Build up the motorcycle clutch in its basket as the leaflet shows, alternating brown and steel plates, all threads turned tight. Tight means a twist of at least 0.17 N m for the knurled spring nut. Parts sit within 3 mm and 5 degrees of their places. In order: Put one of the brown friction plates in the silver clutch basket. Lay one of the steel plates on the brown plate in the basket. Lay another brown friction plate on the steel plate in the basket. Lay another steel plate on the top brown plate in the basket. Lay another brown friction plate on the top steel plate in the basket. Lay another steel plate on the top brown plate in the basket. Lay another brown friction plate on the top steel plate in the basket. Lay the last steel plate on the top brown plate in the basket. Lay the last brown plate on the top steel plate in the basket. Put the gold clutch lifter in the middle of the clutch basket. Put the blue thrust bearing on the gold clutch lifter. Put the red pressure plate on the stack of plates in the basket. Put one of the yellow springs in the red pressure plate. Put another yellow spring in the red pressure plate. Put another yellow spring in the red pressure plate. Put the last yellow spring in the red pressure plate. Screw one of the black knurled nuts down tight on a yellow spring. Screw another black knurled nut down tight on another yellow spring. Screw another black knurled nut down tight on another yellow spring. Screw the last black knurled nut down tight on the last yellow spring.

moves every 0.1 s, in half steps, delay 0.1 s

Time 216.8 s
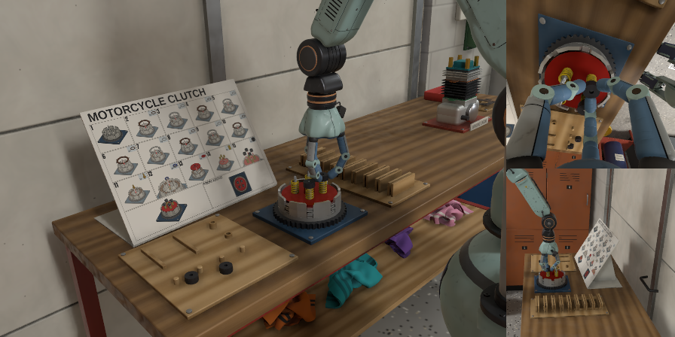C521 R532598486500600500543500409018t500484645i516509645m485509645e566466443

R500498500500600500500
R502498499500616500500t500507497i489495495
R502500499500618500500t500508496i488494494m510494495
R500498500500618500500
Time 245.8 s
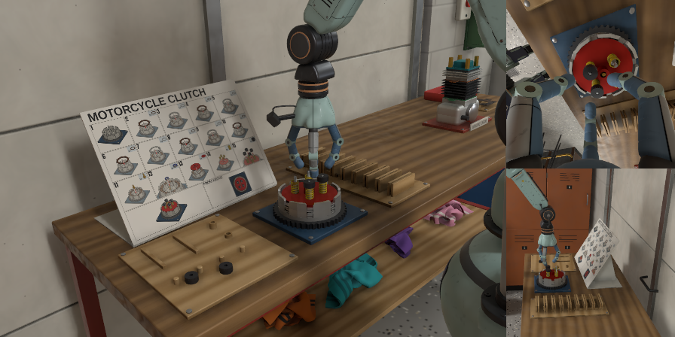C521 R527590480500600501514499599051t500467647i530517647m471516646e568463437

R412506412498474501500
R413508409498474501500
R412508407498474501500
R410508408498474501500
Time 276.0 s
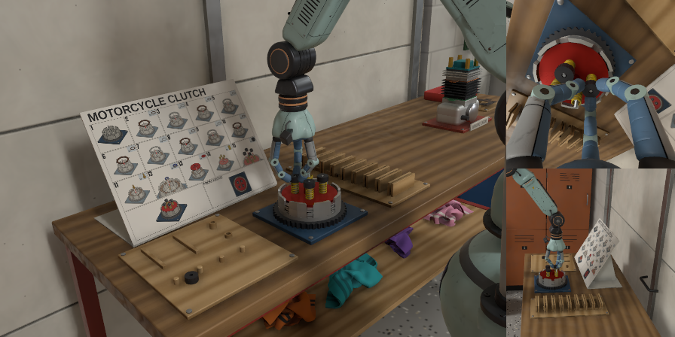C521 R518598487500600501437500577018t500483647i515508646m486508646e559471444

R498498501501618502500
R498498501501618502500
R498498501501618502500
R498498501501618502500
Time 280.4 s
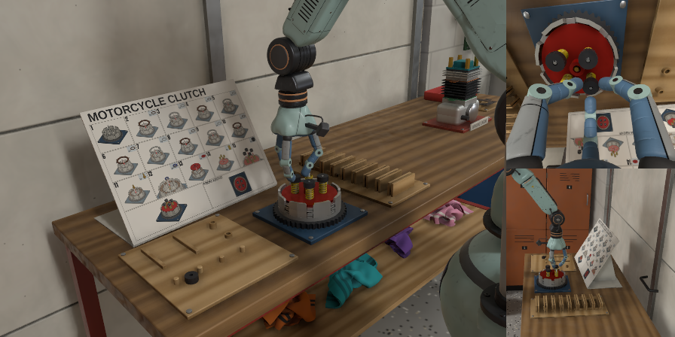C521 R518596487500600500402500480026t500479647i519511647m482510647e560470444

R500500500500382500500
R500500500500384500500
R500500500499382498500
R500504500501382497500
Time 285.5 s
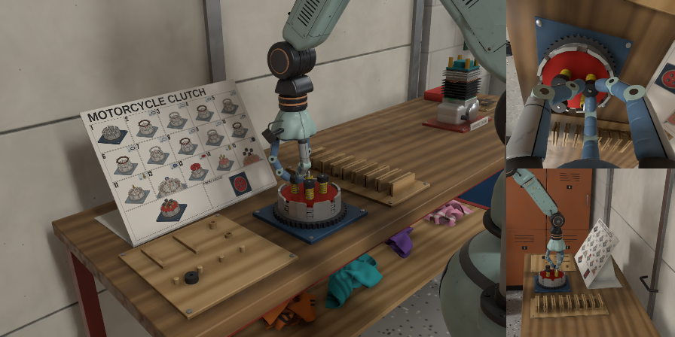C521 R518598487500600500462500592017t500483646i514507646m486508646e559471445

R500500500500520500500
R500500500500524500500
R500500500500524500500
R500500500500524500500
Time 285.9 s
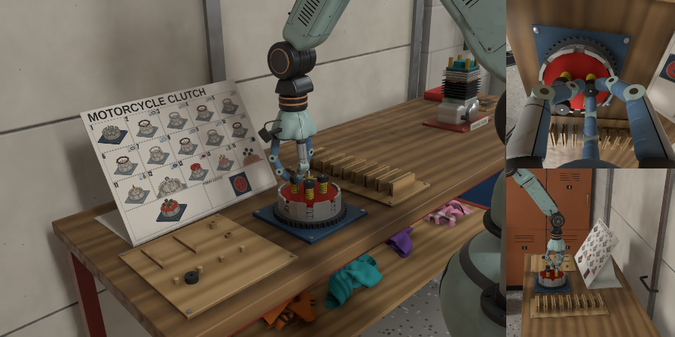C521 R518598487500600500475500597017t500483646i515506646m486508646e559471445

R498500501500522500500i473491484m520484485
R498500501500516500500
R498500501500512500500
R498500501500510500500
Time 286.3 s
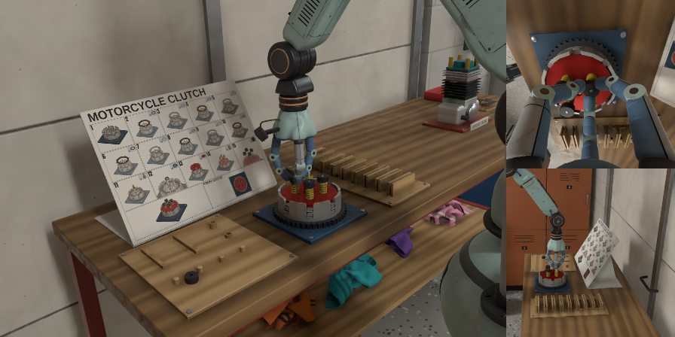C521 R518598487500600500488500599016t500484646i516506646m486506645e559471445

R498500501500508500500
R500500500500498500500
Ri471492483m519486486
hold
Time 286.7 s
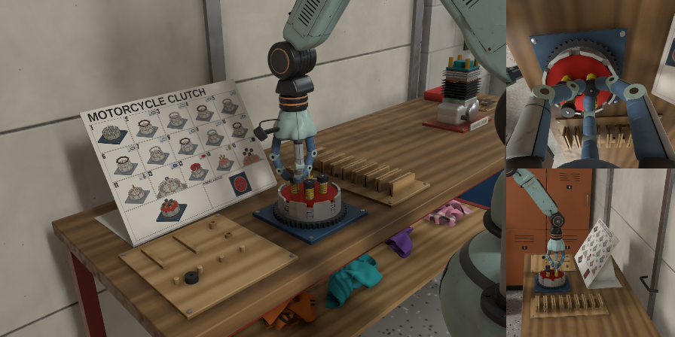C521 R518598487500600500489500599016t500484646i516506646m486506645e559471445

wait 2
Rt500514493i480492489m514490491
R498498501t500504498i493498498m504497498
R498494501t500499500i501501500m499501500
R498488501t500497500i502502500m497501500
R496468495500498500500t500495500i504503500m495502500
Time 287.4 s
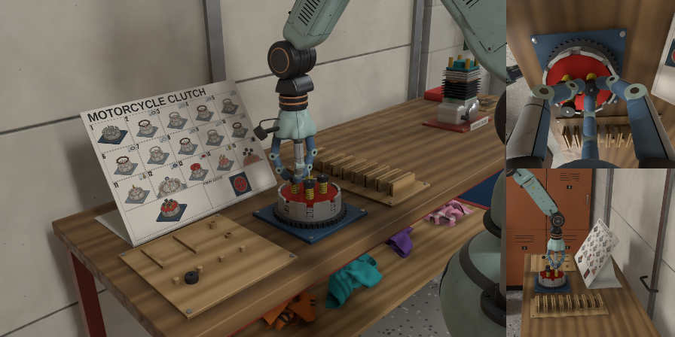C521 R518598487500600500489500599020t500482646i518507647m484507646e559471445

R487452484500490500500t500484499i512509499m486509500
R460466452500466500500t500486500i510508500m488509501
R431490421500444500500
R416502406500434500500i503503500
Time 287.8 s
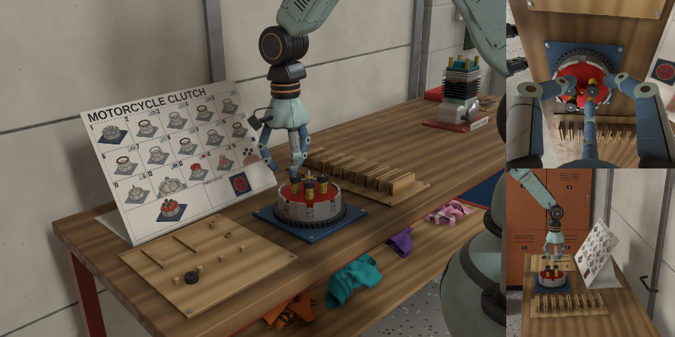C521 R512590480500600500472500596046t500468646i527514646m473514646e561467439

R412504401500428500500t500500501
R413506400500428500500
R414508402498430501500
R412508401498428501500
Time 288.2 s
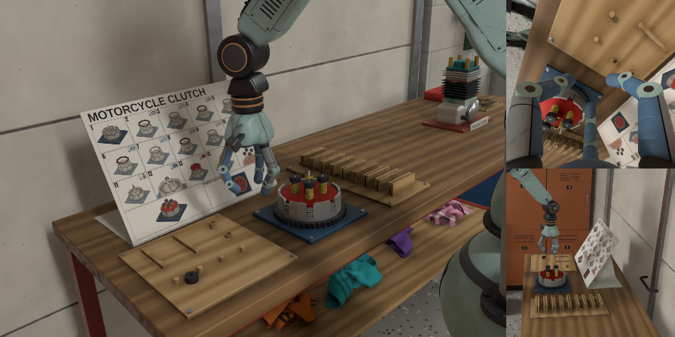C521 R493591458500600501427500568050t500467647i529516646m472516647e552468431

R415508404497430499500
R422520410498434501500
R430536419498436501500
R446554440498444501500
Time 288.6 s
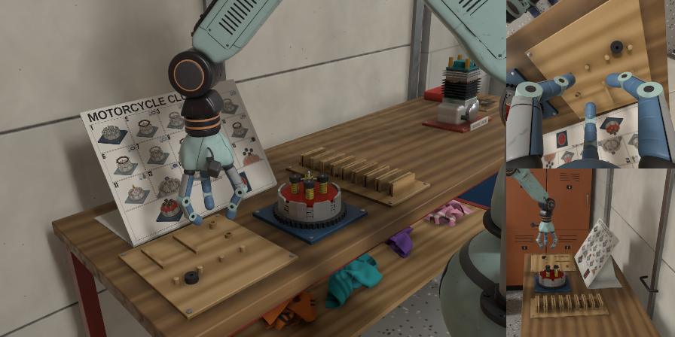C521 R477594439501600500404501528050t500467647i529516646m471516647e541474423

R459566456498454501500
R471562469499464503500
R480550478499472503500
R491528489500484500500
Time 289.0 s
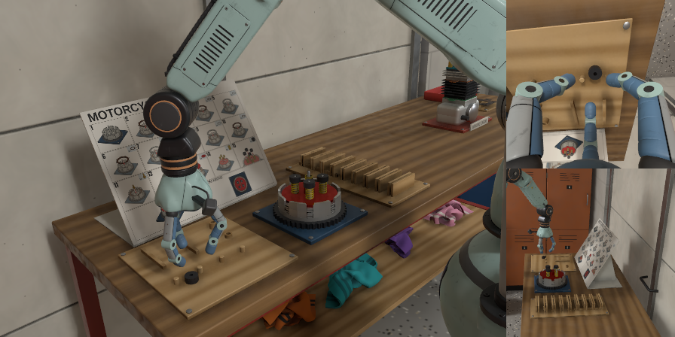C521 R466608428500600500401500489050t500467647i529516646m471516647e530484420

hold
hold
hold
R502516499t500507500i495498500m505497500
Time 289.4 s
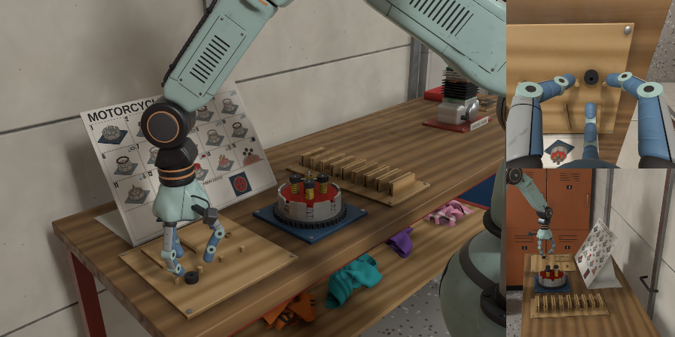C521 R466610427501600500401501484050t500467647i529516646m471516647e527486419

R503532497499500503500t500513500i490495500m510494500
R503534497t500513500i490494500m510494500
R503528497t500513500i490494500m511494500
R501518497t500506500i491494500m507497500
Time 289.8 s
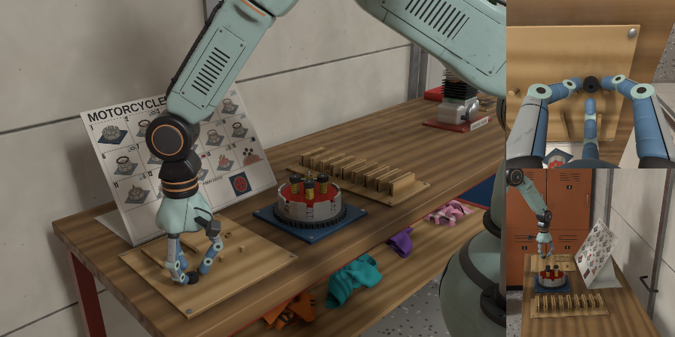C521 R466616426500600500401500484028t500480647i520512647m480511647e526488419

Rt500505500i496498500m505498500
R500502500t500502499i499499499m502499499
Rt500507497i494497496m507496496
Rt500510495i488494494m512493494
Rt500512494i485492492m514492492
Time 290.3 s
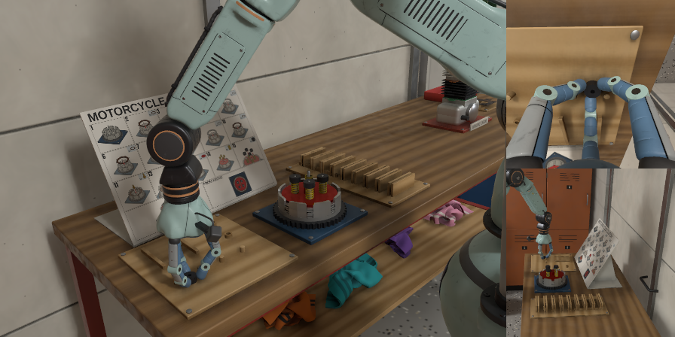C521 R466618426499600500401499484019t500485647i517510647m484509647e525490419

Rt500507496i490494495m510494495
Rt500507497
hold
hold
R500474500
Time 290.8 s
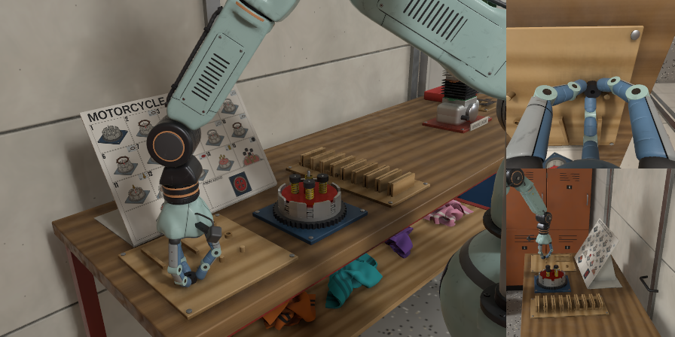C521 R466618426499600500401499484018t500485646i516509646m485509646e525490419

R504444505
R516418517501492497500
R529404533501486497500
R546408552500484500500
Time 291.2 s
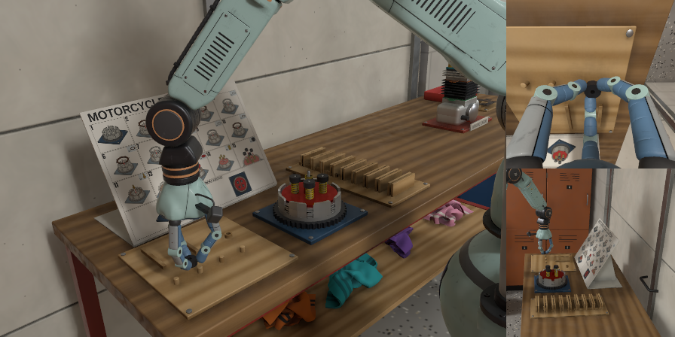C521 R468607427500600500402500482018t500485647i516509646m484508646e530483419

R562428567500484500500t500509495i488494494m512494494
R572456582499484498500t500510495i487493493m513493493
R580482590499488498500t500511495i486493493m514493493
R585496596501490497500t500508496i488493494m512494494
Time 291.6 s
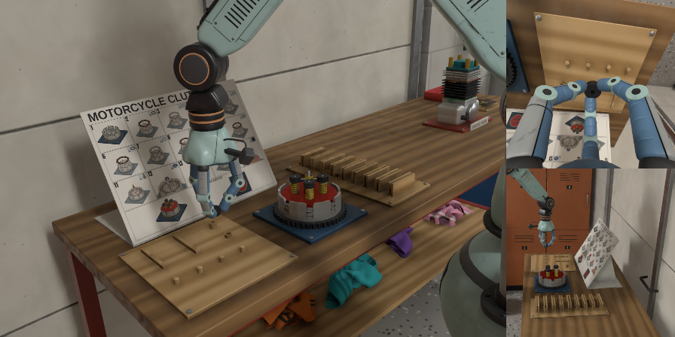C521 R480591442499600500405499470018t500486646i516509646m485509646e544471424

R586500598502490499500t500509495i487493493m513493493
R586500598500488500500t500510496i487492493m514493493
R586498598501490497500
R585500596501490497500
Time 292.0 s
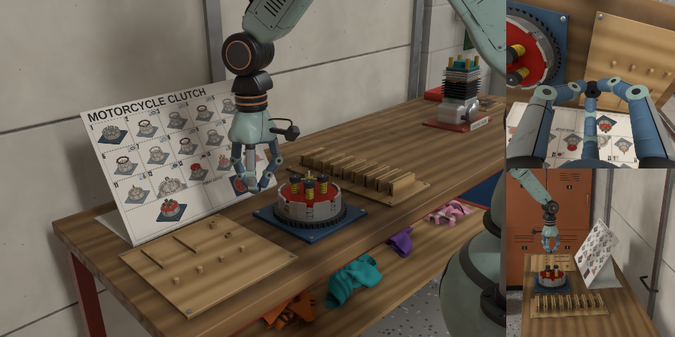C521 R499590463499600499408499462017t500486646i516509646m485509646e555467432

R585500596502490499500
R582500595502490499500
R577502587502490499500
R556512563
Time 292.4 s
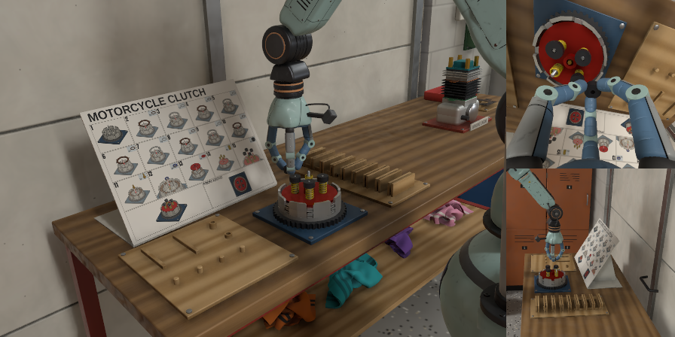C521 R517590484499600500411499455017t500486647i516509646m485509646e562467440

R530520535501498497500
R512516517501498497500
hold
R500500500
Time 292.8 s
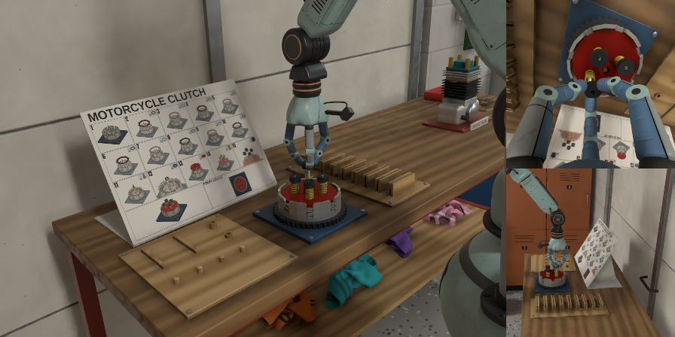C521 R526593493500600500412500452017t500486647i516509646m485509646e564469445

hold
hold
R501504502500494500500
R503508503500488500500
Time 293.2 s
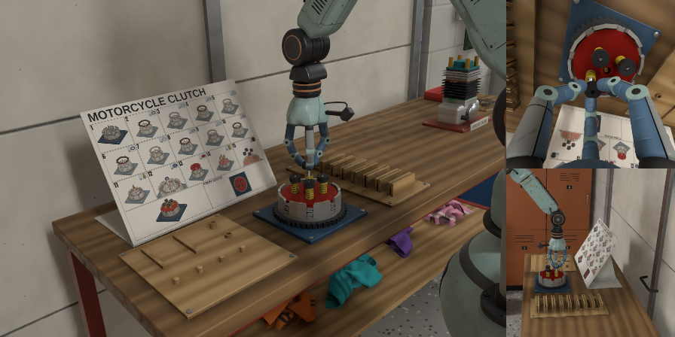C521 R526593494500600500412500452017t500486647i516509646m485509646e564468445

R503510503501470502500
R501510502501450502500
R498506501500426500500
R498504501499404498500
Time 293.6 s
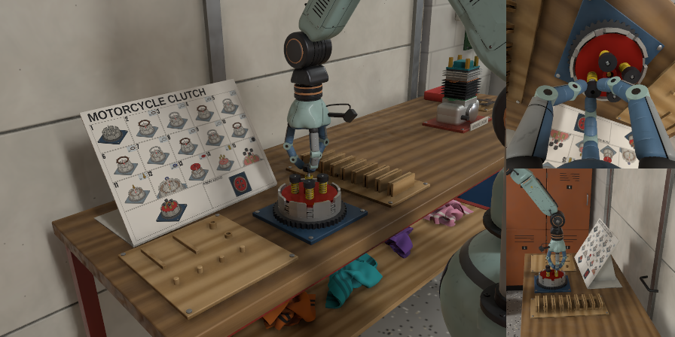C521 R526595494499600500426500433017t500486647i516509646m485509646e564469446

R498502501500394500500
R496502500500392500500
R497502499500398500500
R497506499500404500500t500510495i486493493
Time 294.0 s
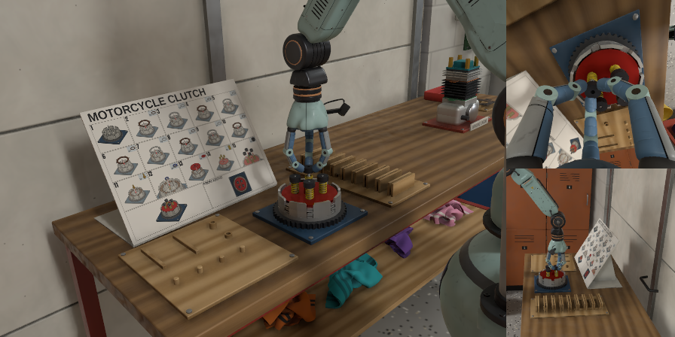C521 R526596494500600500492500400017t500486647i516509646m485509646e563470447

R497508499500428500500
R499508498500452500500
R499504498500474500500
hold
